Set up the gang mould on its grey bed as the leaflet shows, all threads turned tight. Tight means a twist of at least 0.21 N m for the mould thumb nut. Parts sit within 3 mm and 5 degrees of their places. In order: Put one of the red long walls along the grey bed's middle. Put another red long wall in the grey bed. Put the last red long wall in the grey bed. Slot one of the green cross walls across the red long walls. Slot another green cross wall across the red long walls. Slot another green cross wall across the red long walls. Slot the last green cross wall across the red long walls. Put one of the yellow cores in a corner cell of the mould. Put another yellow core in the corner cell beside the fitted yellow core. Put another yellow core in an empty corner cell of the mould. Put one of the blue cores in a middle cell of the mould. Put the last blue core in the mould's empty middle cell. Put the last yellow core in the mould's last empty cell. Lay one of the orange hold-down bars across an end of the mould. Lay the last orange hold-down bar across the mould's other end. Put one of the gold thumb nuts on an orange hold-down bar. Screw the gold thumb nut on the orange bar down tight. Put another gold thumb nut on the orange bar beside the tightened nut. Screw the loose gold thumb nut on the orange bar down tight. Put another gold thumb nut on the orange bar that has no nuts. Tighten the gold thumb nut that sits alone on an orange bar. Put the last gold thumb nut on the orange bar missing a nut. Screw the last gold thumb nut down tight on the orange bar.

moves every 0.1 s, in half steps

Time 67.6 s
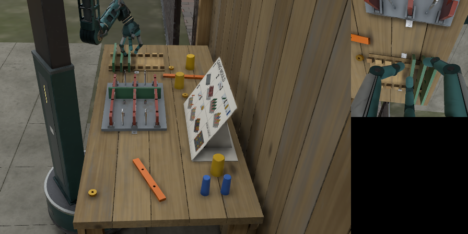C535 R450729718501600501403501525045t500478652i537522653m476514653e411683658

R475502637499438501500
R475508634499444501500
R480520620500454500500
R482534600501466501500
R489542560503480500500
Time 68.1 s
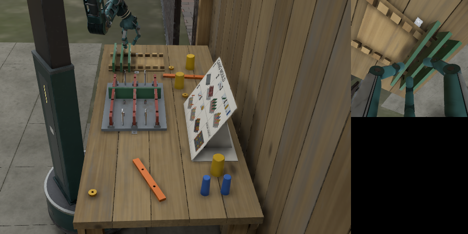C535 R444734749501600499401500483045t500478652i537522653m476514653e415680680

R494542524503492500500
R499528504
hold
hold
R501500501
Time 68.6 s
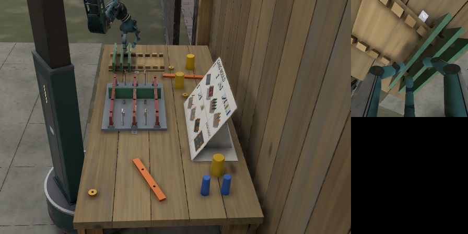C535 R444739750501600500402501481045t500478652i537522653m476514653e415680682

hold
hold
hold
R499506499500498500500
R499514499
R499520499
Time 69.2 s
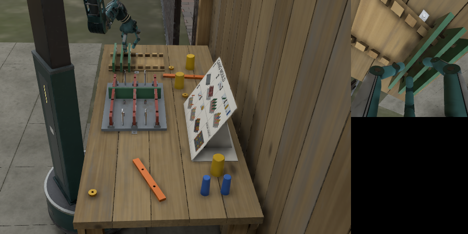C535 R444740750501600500402501480045t500478652i537522653m476514653e415680682

R500524500
R500528500
R500528500
R500524500
R500520500
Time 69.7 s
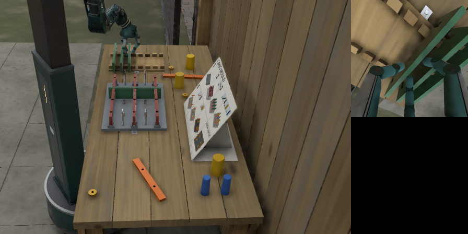C535 R444747750501600500402501480045t500478652i537522653m476514653e415680682

R500514500
R500508500
hold
R500502500
hold
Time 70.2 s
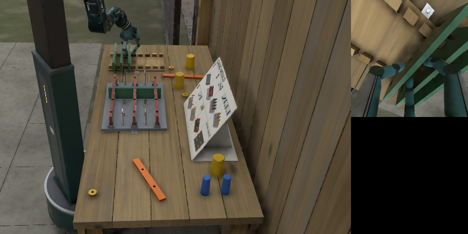C535 R444750750501600500402501480045t500478652i537522653m476514653e416680683

R500500500
Rt500509501i491495500m505497500
Rt500510501
Rt500511500
Rt500509498
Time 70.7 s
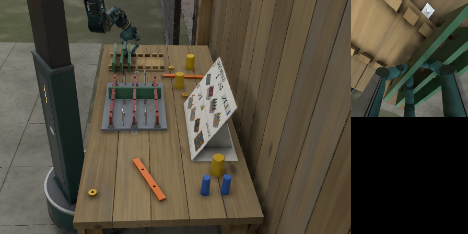C535 R444750750501600500402501480031t500487654i530517653m480511653e416680683

Rt500513495i498499499
Rt500517493i497498498m502499499
Rt500519491i496498498m503498499
Rt500521489i495497498m505497498
Rt500522486i493496497m506497497
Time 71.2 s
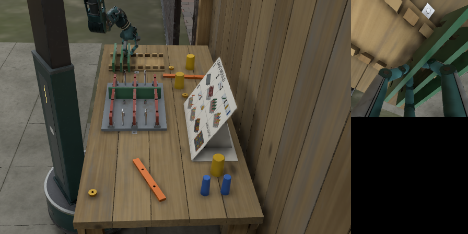C535 R444750750501600500402501481029t500491653i530518653m480512653e416680683

Rt500523485i491495497m507496497
Rt500524483i490494497m509495496
R497498500499498501500
hold
R500498500
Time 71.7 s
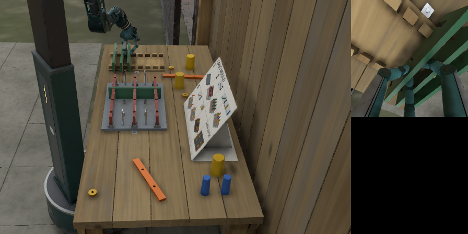C535 R444750750500600500402500481028t500491652i530517652m480512653e416680683

R500496500
R500476500
R501452499
R504426490501502501500
R510410477500506500500
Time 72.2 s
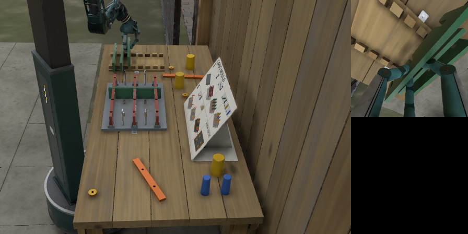C535 R444737749500600500402500482028t500491652i530517652m480512653e415680681

R523412448500514500500t500504499i498499500m503498500
R536424419500524500500t500506498i497498500m504498499
R542446397500534500500t500509497i496498500m506497499
R543462388500540500500t500513495i495497500m507496498
R541476383501544501500t500516492i494496499m508495497
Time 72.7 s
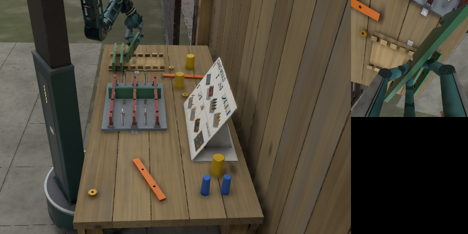C535 R454721724500600502400500510029t500490654i530517654m480512654e415682668

R540484382501546501500t500518490i493496498m509495496
R537492379500548500500
R532496378500550500500
R528498377500552500500t500505496i498499498m502499498
R525500374500554500500t500508494i498499497m503498497
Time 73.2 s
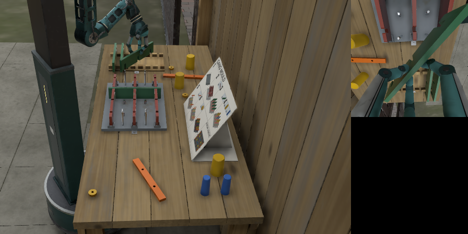C535 R463719692500600504415497553029t500490653i530517653m480512653e407683654

R521502373500552503500t500511491m504498496
R518502373500552503500t500514490i497498497m506497496
R514500375499552501500t500517490i496497498m507496497
R510502374499550501500t500517492i494497500m508495499
R507502374499546501500
